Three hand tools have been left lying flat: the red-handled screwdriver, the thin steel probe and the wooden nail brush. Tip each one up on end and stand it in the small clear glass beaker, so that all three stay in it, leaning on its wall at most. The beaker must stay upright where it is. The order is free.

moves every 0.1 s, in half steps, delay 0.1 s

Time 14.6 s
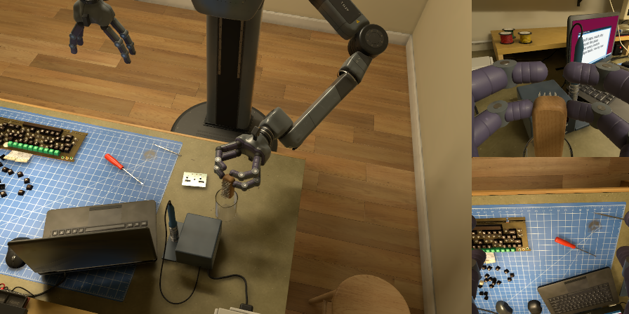C553 R411715513500600500598500480151t522413676i522587676m478587676r478413676e361671604 L510749416441505419419500559012t522520654i522489653m478475656r478525656e626716535

L502552499500498500500t500493496i500510494
L499554498t500498499i500504498
L499550498t500500501i500500501m500519491r500481491
L499540496t500504502i500496503m500513494r500486494
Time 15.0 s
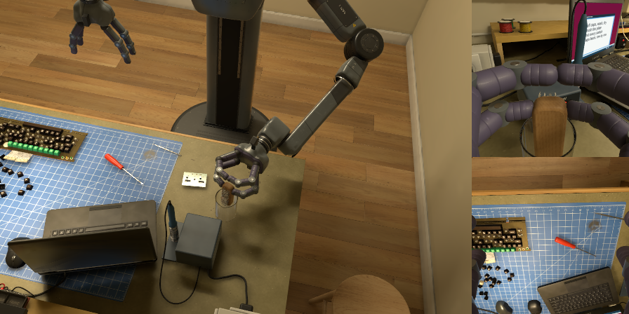C553 R411715513500600500598500479151t522413676i522587676m478587676r478413676e361671604 L510761416442505419419500559000t522513650i522497648m478476656r478524656e623719535

L498530497t500507504i500491505m500508497r500492497
L500522500t500506503i500492504m500509497r500491497
L500512500t500498499i500502499m500517492r500484492
Lt500492495i500511493m500522488r500478488
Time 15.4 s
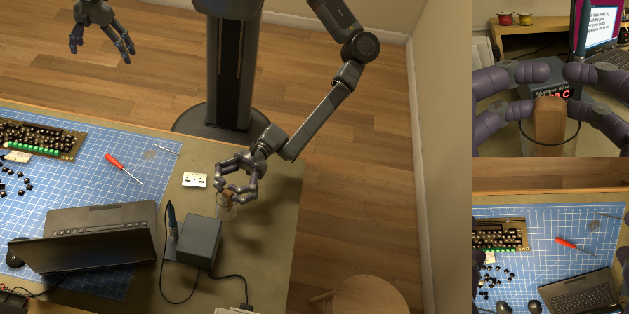C553 R411715513500600500598500479151t522413676i522587676m478587676r478413676e361671604 L510767415442505419419500558011t522519654i522489652m478475656r478525656e621721533

Li500511493
Lt500496498i500506496m500521489
Lt500500501i500500501m500519492r500481491
Lt500504503i500495503m500513495r500486494
Lt500507504i500490505m500507498r500492497
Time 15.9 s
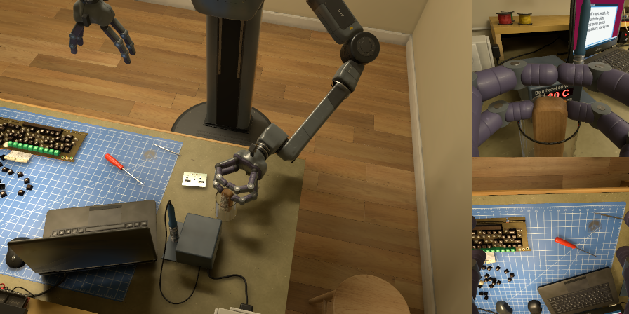C553 R411715513500600500598500479151t522413676i522587676m478587676r478413676e361671604 L509767415442505419419500558000t522514651i522497649m478476655r478524656e621721533

Lt500507503i500490505m500506498r500494498
Lt500500499i500500499m500514494r500486494
Lt500492495i500511493m500522489r500479489
Lt500492496
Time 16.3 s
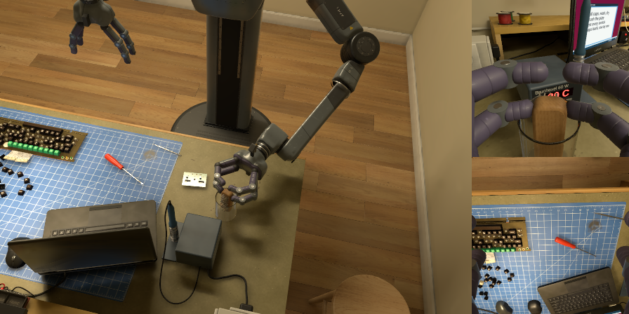C553 R411715513500600500598500479151t522413676i522587676m478587676r478413676e361671604 L509767415442505419419500558010t522519653i522490652m478475656r478525656e621721533

L499500498t500502502i500498502m500512496r500488496
Lt500515508i500477512m500497503r500503503
L499500498t500521509i500468512m500488505r500512505
L499500498t500517506i500473509m500487505r500513505
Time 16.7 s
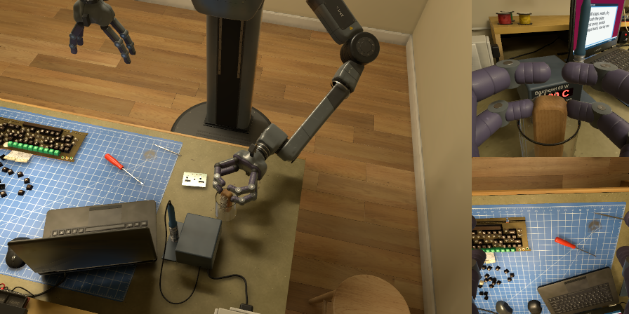C553 R411715513500600500598500479151t522413676i522587676m478587676r478413676e361671604 L509767415442505419419500558019t522523656i522485655m478474658r478526658e621721533

L499500498t500510503m500489503r500511503
L500500497t500504502m500496501r500504501
Lt500501501
hold
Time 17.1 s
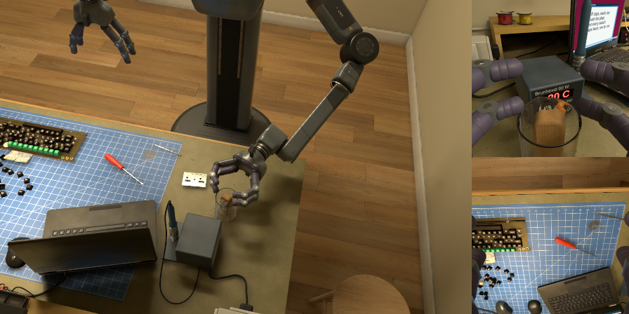C553 R411715513500600500598500480151t522413676i522587676m478587676r478413676e361671604 L509767415442505419419500558053t522537661i522464661m478462662r478538661e620722533

Li500499500
hold
hold
hold
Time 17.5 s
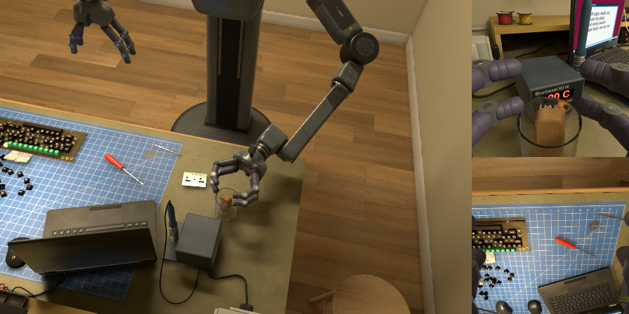C553 R411715513500600500598500479151t522413676i522587676m478587676r478413676e361671604 L509767415442505419419500558054t522536661i522463661m478462662r478538661e620721533

hold
hold
L501472504t500501501
L500446510503502498500
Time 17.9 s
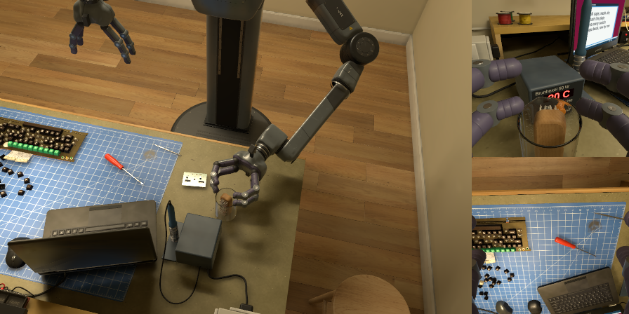C553 R411715513500600500598500479151t522413676i522587676m478587676r478413676e361671604 L509767415442505419419500558054t522536661i522463661m478462662r478538661e620721533

L488434524509512488500
L474438539513522478500t500498497i500504495m500505495r500495495e534452505
L470464537513522478500t500488494i500512494m500513494r500487494e520462497
L469492528510518480500i500512496e507466485
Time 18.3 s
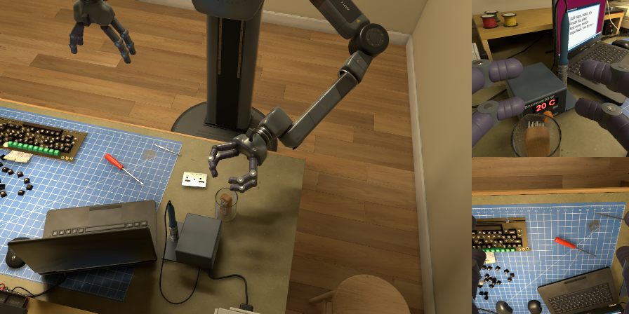C553 R411715513500600500598500480151t522413676i522587676m478587676r478413676e361671604 L505754421435518426426504567051t522536660i522466659m478465659r478535659e626715535

L471506524507516482500t500491497i500510498m500510498r500490498e501454472
L475504521508516484500i500505500e501442467
L477508522510516483500i500504500m500505500r500495500e496444468
L478506521507516482500t500497500i500499500m500499500r500500501e492444469
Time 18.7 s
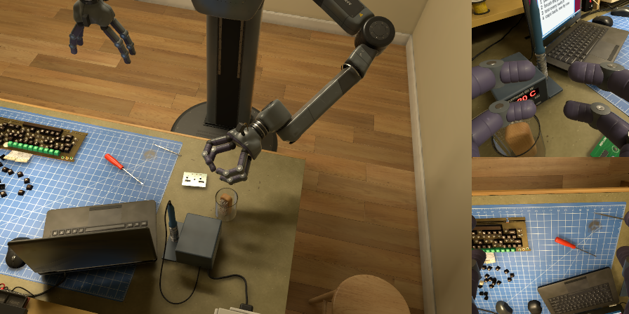C553 R411715513500600500598500479151t522413676i522587676m478587676r478413676e361671604 L499755426430531436435509576029t522525656i522477656m478477656r478523656e627705530

L481508521505514484500t500494498i500504498m500503498r500497498e490448470
L480506520508514484500t500499500i500502500m500501500r500499500e489458476
L475508526510518480500t500499499i500505498m500505498r500495498
L467512537509524471500t500495497i500511495m500511495r500488495
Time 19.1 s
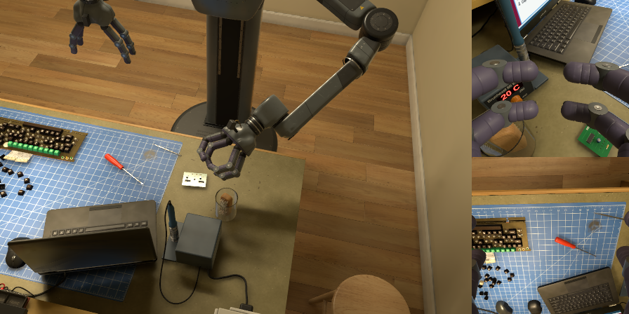C553 R411715513500600500598500480151t522413676i522587676m478587676r478413676e361671604 L495758432428543446446512583023t522521655i522480655m478479655r478521655e625694524

L462514543509530466500t500499500i500501500m500501500r500499500
L462514546510532463500i500497502m500497502r500503502
L464516546511532462500m500494504
L467516547510530463500t500501501r500504502
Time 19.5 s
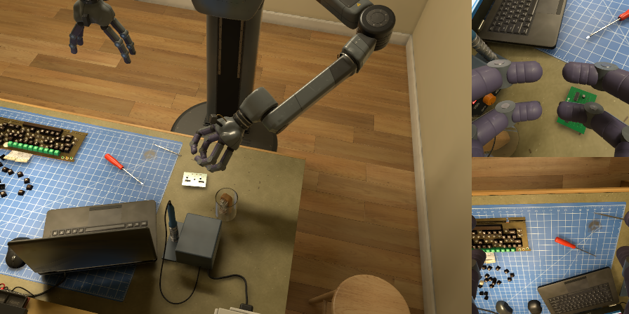C553 R411715513500600500598500479151t522413676i522587676m478587676r478413676e361671604 L487762442432565466470518594019t522520655i522482655m478481655r478518655e620688517

L467516547507530462500
L470516547507530462500
L470516547508530460500e432470458
L472516546508530460500e425466459
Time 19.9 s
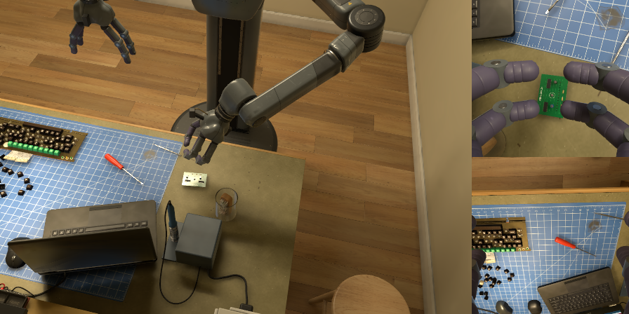C553 R411715513500600500598500479151t522413676i522587676m478587676r478413676e361671604 L481766453448584484498517599021t522521656i522480655m478480656r478520656e609683509

L472516546506530461500
L474518549505528459500
L476520548504528458500
L477534547504530458500
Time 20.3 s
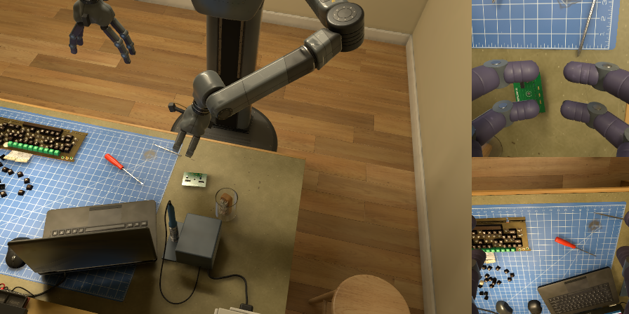C553 R411715513500600500598500479151t522413676i522587676m478587676r478413676e361671604 L476771464474596497524510597022t522521656i522480656m478480656r478520656e591677501

L479546543501526462500
L485558531501518472500
L493562518500510483500
L498550507
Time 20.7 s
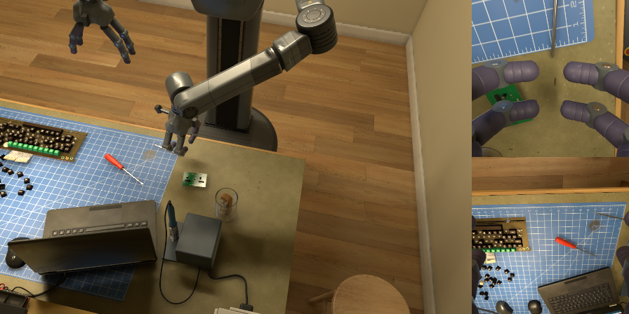C553 R410715513500600500598500479151t522413676i522587676m478587676r478413676e361671604 L473782472499600501542500591022t522521656i522480656m478480656r478520656e571677496

L500532503
L500514500
hold
L500500500500502500500
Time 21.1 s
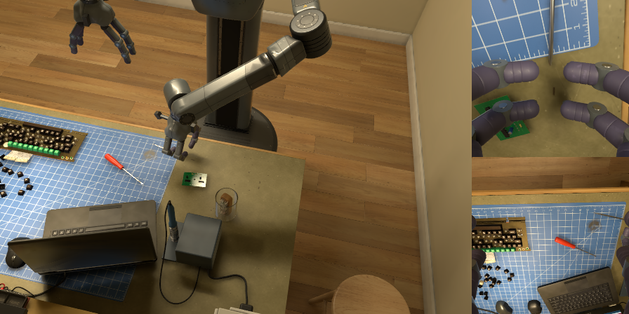C553 R411715513500600500598500480151t522413676i522587676m478587676r478413676e361671604 L472788473500600500542500591022t522521656i522480656m478480656r478520656e567680496

hold
hold
L501518502
L503536500498498501500
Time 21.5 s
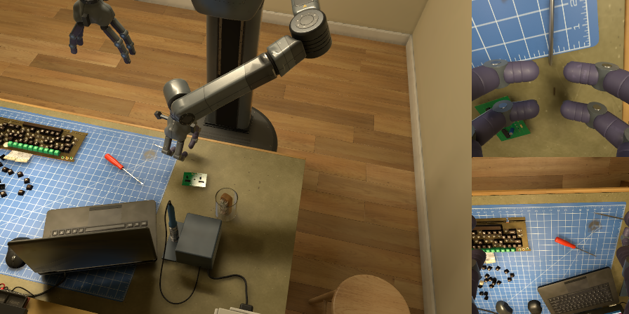C553 R411715513500600500598500479151t522413676i522587676m478587676r478413676e361671604 L472789473500600500543500590022t522521656i522480656m478480656r478520656e567680496

L502544499
L499540498
L500534503
L501522502e490506500
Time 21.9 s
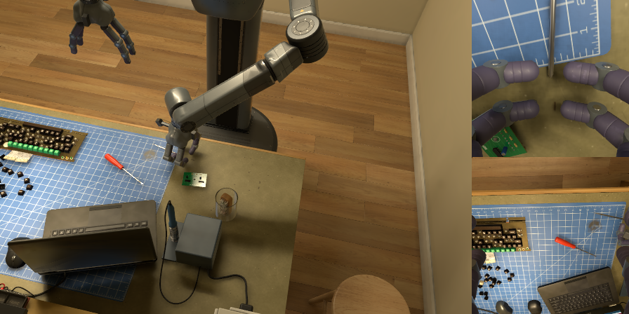C553 R411715513500600500598500479151t522413676i522587676m478587676r478413676e361671604 L473798473500600500543500590022t522521656i522480656m478480656r478520656e565685496

L500510500
L500504500
hold
Lt500495501i500503501m500504500r500496500
Lt500494501i500504501m500505500r500495500
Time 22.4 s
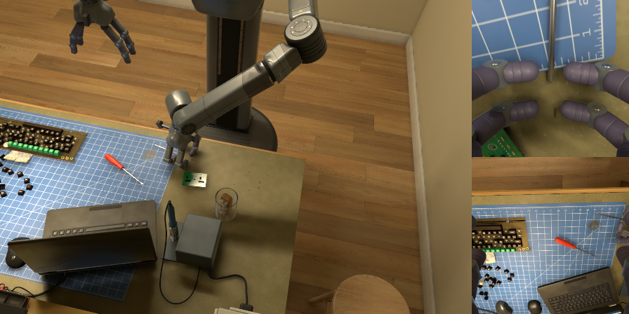C553 R411715513500600500598500480151t522413676i522587676m478587676r478413676e361671604 L472800473499600500543500590021t522520655i522480655m478480656r478520656e564686497

Lm500505500r500495500
Lt500497501i500505501m500505500r500495500
Lt500498500i500505500m500505500r500495500
Lt500498500i500505500m500505500r500495500
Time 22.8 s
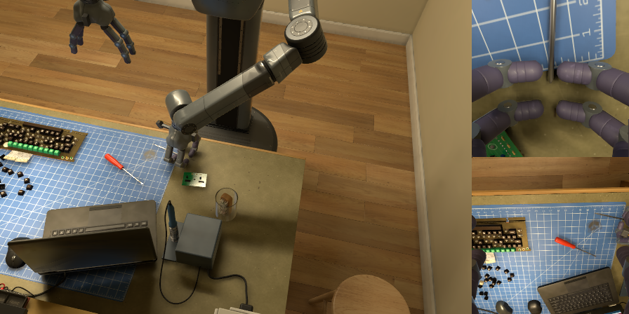C553 R411715513500600500598500480151t522413676i522587676m478587676r478413676e361671604 L472800473499600500543501590012t522514656i522484656m478485656r478515656e564686497

Lt500497500i500505500m500505500r500495500
Lt500497501i500504501m500505500r500495500
Lt500497501i500504501m500505500r500495500
Lt500497501i500504501
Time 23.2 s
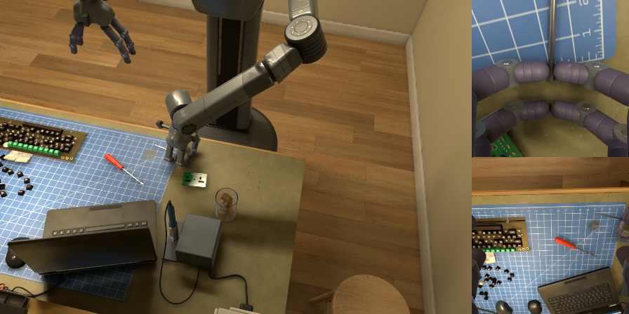C553 R411715513500600500598500479151t522413676i522587676m478587676r478413676e361671604 L472800473499600500543500590003t522511655i522490655m478491656r478509656e564686497

Lt500501500i500501500m500501499r500499499
Lt500499498i500504497m500505496r500495496
Lt500498498
Li500504498m500506497r500494497
hold
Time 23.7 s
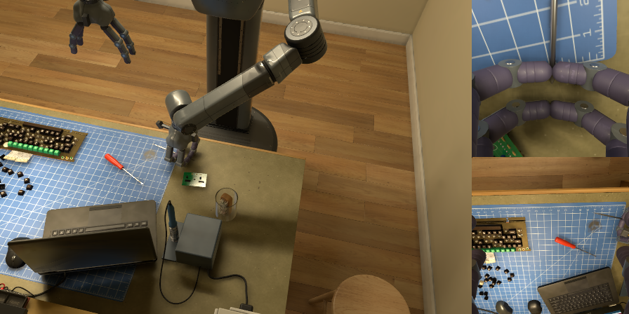C553 R411715513500600500598500479151t522413676i522587676m478587676r478413676e361671604 L472800473499600500543500590000t522510655i522492655m478492656r478508656e564686497

Lt500497499i500505498m500506497r500494497
Lm500507496r500493496
L503498500t500496499i500506497m500508496r500492496
L503472500t500496498i500507496m500508495r500492495
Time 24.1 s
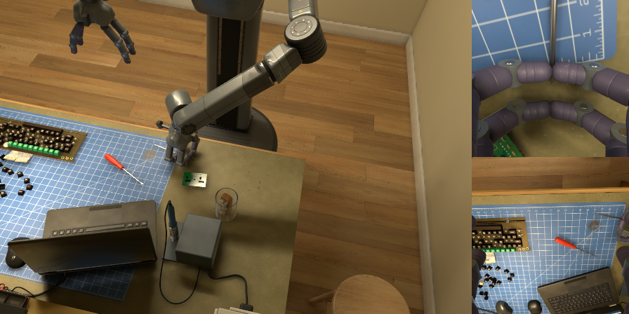C553 R411715513500600500598500479151t522413676i522587676m478587676r478413676e361671604 L472800473499600500543500590000t522510655i522492655m478493656r478507656e564686497

L502440496499500498500t500495498i500508496m500509495r500491495
L510410483494502489500t500495497i500509495m500510495r500490495
L522398469488504477500t500494497i500510494m500511494r500489494
L535408449483506463500
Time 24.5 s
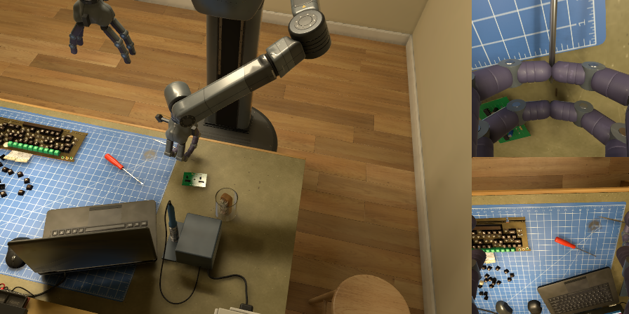C553 R411715513500600500598500480151t522413676i522587676m478587676r478413676e361671604 L474788471503600498543501590000t522509655i522492656m478493656r478507656e566679496

L544426435477508452500t500493496i500511493m500512493r500488493
L548434430475510449500
L549436429472510449500
L551436428470510450500
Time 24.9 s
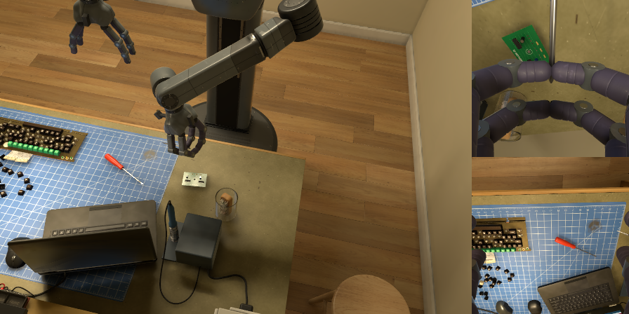C553 R411715513500600500598500479151t522413676i522587676m478587676r478413676e361671604 L484770458532593481549501587000t522509655i522491656m478493656r478507656e556666497

L552436429470510450500e431464518
L552438429468510449500
L551440428466510451500
L552440429467510452500
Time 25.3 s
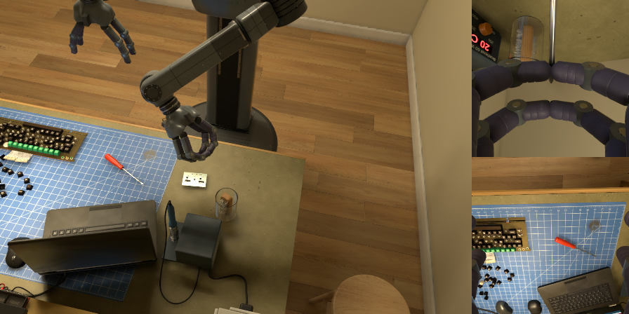C553 R411715513500600500598500480151t522413676i522587676m478587676r478413676e361671604 L498754439563564456557501582000t522509655i522491656m478493656r478507656e540657502

L554440428466510453500e463502510
L555440427466510453500e476512505
L555444430464510455500e486520501
L546462438469510461500e492530496
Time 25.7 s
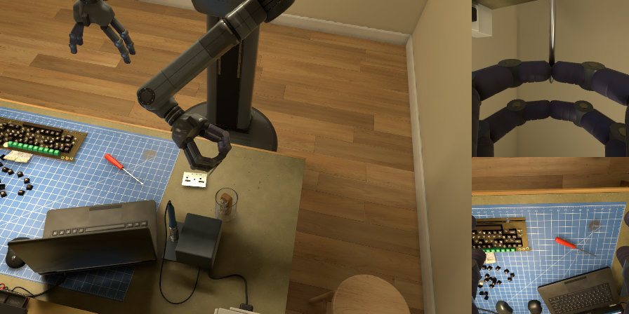C553 R411715513500600500598500479151t522413676i522587676m478587676r478413676e361671604 L509741424575532441562500579000t522509655i522491656m478493656r478507656e535658503

L536484451475508469500e495540494
L525508469483504480500e501546492
L512524486490502490500e499540496
L504520495
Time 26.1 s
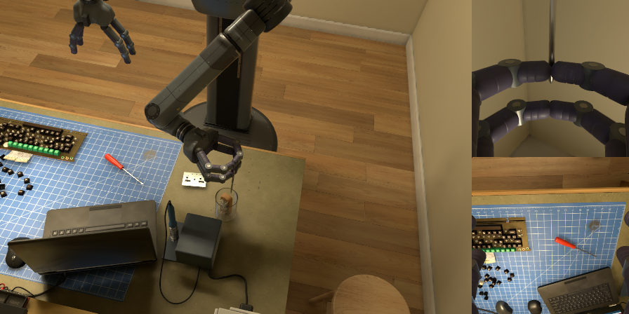C553 R411715513500600500598500479151t522413676i522587676m478587676r478413676e361671604 L517736413575503434566500575000t522509655i522491656m478493656r478507656e535665502

L500506500499502498500
hold
L501500502
hold
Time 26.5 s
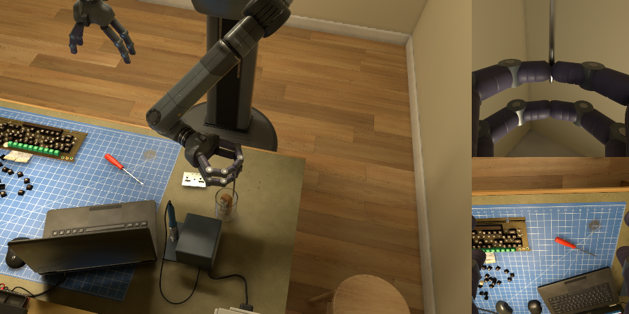C553 R411715513500600500598500479151t522413676i522587676m478587676r478413676e361671604 L517738413575500434566500575000t522509655i522491656m478493656r478507656e534668502

hold
L501512502499500498500
L504526505
L504540505500500497500
